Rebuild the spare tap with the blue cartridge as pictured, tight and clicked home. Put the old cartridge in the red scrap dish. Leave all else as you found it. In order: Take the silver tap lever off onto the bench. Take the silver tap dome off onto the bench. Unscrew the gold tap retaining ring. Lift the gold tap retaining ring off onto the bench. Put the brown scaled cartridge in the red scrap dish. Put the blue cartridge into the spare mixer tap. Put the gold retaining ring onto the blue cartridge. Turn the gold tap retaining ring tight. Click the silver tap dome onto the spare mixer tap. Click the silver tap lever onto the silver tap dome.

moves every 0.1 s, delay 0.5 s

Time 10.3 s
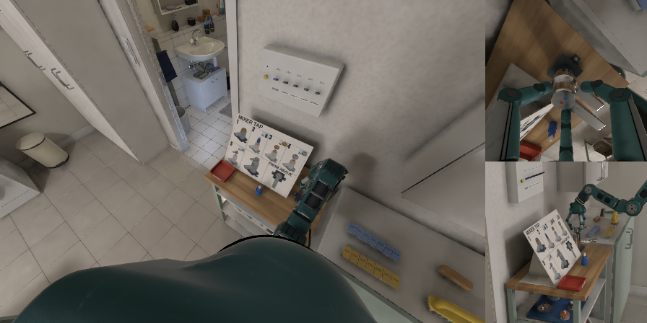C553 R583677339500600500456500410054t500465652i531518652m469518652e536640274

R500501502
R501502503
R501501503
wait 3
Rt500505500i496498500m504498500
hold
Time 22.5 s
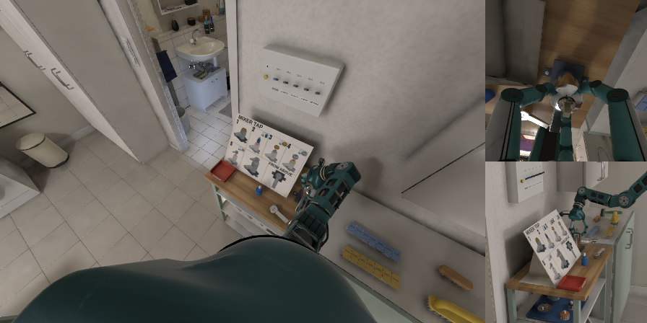C553 R583686340500600500562500422048t500469652i529516652m472516652e548631279

R500473500
R498474501
R489482504
R477493507
R463503510
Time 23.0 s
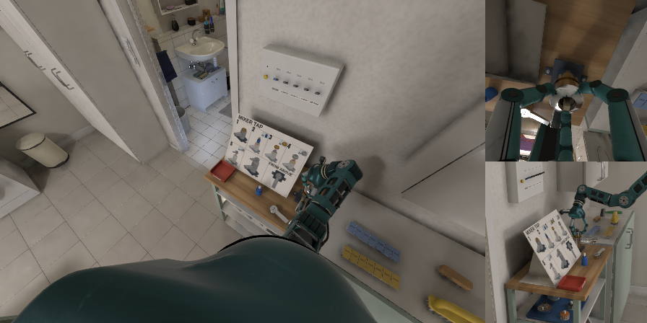C553 R583682340500600500562500422048t500469651i529516652m472516652e548631279

R452510513
R448513515500499500500
R448514515500498500500
R448515514500498501500
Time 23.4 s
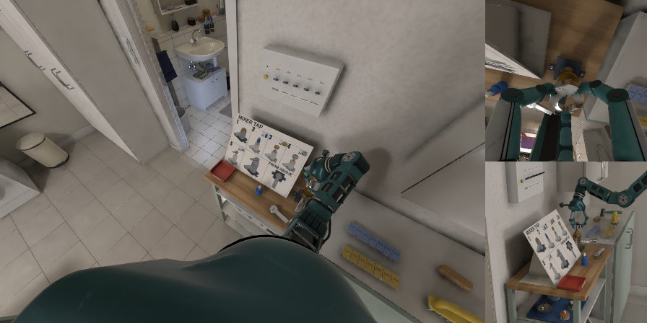C553 R581672341500600501562500422048t500469651i529516652m472516652e547630280

R449515514500498501500
R449515514500498500500
R448515515501498500500t500532484i458477471m542477472
R448516514501498500500i457477471m542477472
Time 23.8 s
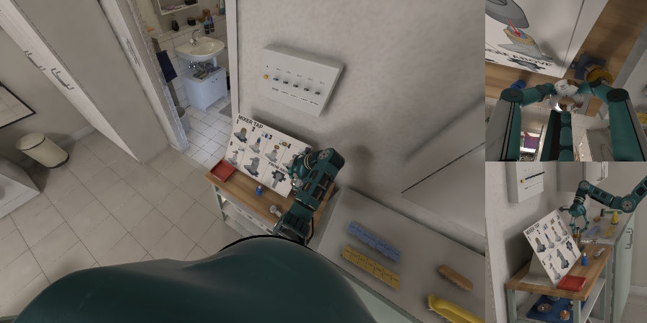C553 R562675346501600500563500422048t500469651i529516652m472516652e537636280

R450519514i457477471m542477472
R456527512i457477471m542477472
R463535510500502501500i457477471m542477472
R476540507500504501500i457477471m542477472
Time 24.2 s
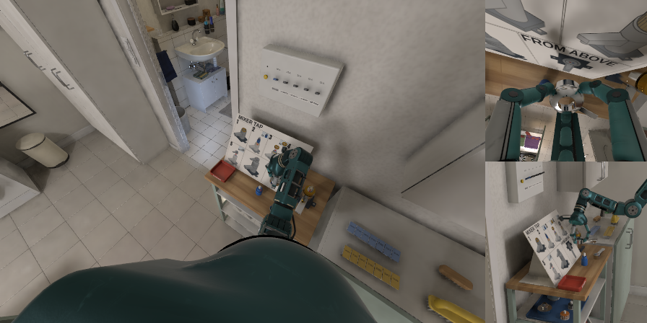C553 R540681352500600500565500424048t500469651i529516652m472516652e526640280

R488538504501505500500i457477471m542477472
R496528501i457477471m542478472
R500516499i457477471m542478472
R501506500i457478471m543478472
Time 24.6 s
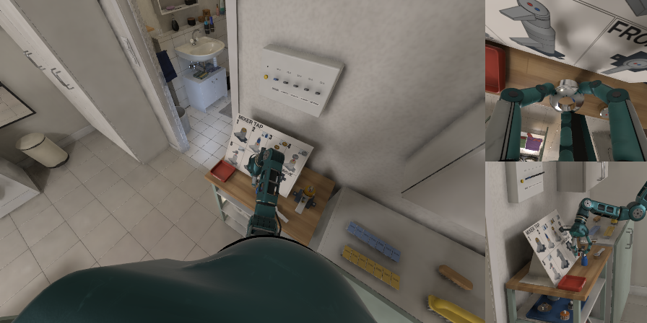C553 R519691358501600500566500425048t500469651i528516652m472516652e517641281

R501502500i457478471m543478472
Ri457478471m543478472
Ri457478471m543478472
Rt500525489i466482481m534482481
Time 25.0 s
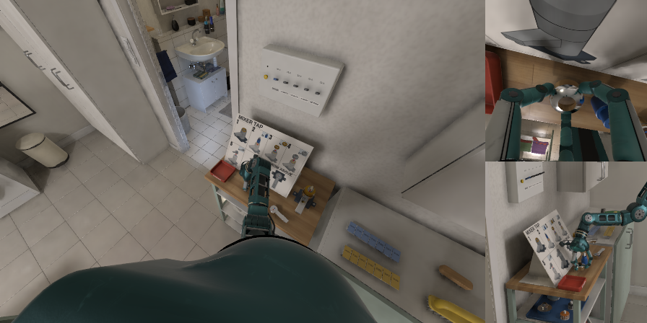C553 R511706360501600499562499422048t500469651i528516652m472516652e513641281

Rt500509497i487493496m513493496
Rt500499500i500500501m500500501
Rt500499500i501500500m499500500
Rt500499500i501501500m499501500
Rt500499499i501501499m499501499
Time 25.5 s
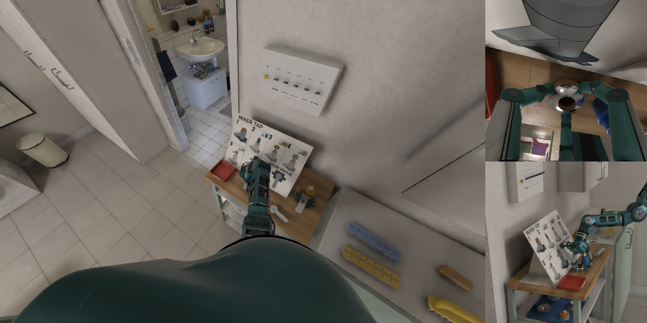C553 R511708360500600500562500422048t500469651i529517652m471517652e514641281

Rt500495500i504502500m496502500
Rt500494501i505503500m495503500
Ri503502500m497502500
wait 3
R500499500
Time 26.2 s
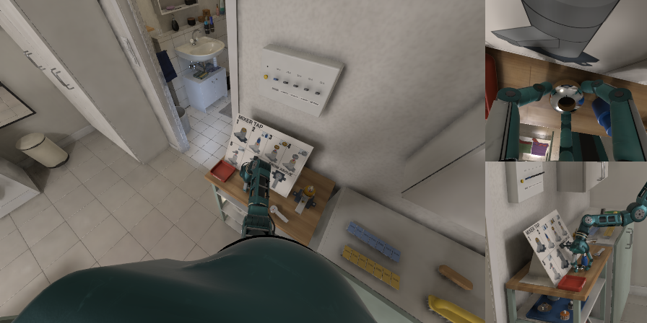C553 R511708360500600500562500422056t500465651i532518652m468518652e514641281

R500498500
R500497500
R500495500
R500493500
R500486500
R500480500501501500500
